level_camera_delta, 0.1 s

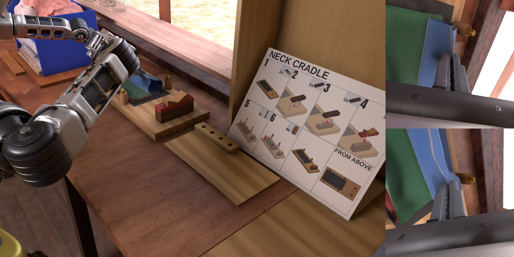R -178 516 1121, 51 69 52, 54 -72 43, 2. L -273 516 1247, 50 69 52, 55 -72 43, 2. Base. Camera 1517, 1 56 83, 100 -1 0

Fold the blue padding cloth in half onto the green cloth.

R493506495496501503502 L493506495496501502502 B500500500
